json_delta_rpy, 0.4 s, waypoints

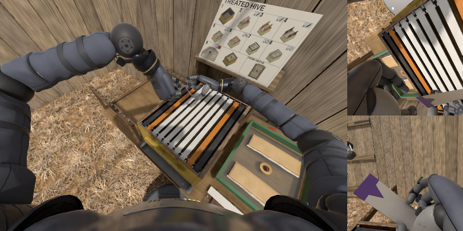R 549 -67 397, -26 79 -55, 69 56 47, 21, tips 17 21 107, 17 70 108, 6 45 64, -10 42 57, -22 41 52. L 469 -19 492, 51 -70 -50, 73 4 69, 13, tips 15 -27 124, 15 -67 125, 7 -44 74, -10 -41 66, -21 -40 60. Base. Head 0 54. Camera 123 0 808, 58 0 -81, 0 -100 0

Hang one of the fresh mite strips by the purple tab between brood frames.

{"right": {"position": {"x": -5.9, "y": 9.7, "z": 2.9}, "rotation": {"roll": -9.2, "pitch": -5.0, "yaw": 12.6}, "grip": 0.06, "thumb": {"thumb_x": -0.3, "thumb_y": 2.8, "thumb_z": -1.0}, "index": {"index_x": 0.8, "index_y": -5.3, "index_z": -2.0}, "middle": {"middle_x": 0.0, "middle_y": 0.1, "middle_z": 0.0}, "ring": {"ring_x": 0.3, "ring_y": -0.6, "ring_z": 0.1}, "little": {"little_x": 0.5, "little_y": -0.4, "little_z": -0.1}}, "left": {"position": {"x": -9.4, "y": 5.4, "z": -10.4}, "rotation": {"roll": 5.6, "pitch": -7.5, "yaw": -8.2}, "thumb": {"thumb_x": -0.2, "thumb_y": -0.5, "thumb_z": 0.1}, "index": {"index_x": -0.1, "index_y": 0.2, "index_z": -0.1}, "middle": {"middle_x": 0.0, "middle_y": -0.2, "middle_z": 0.1}, "little": {"little_x": -0.6, "little_y": 0.0, "little_z": -0.7}}}
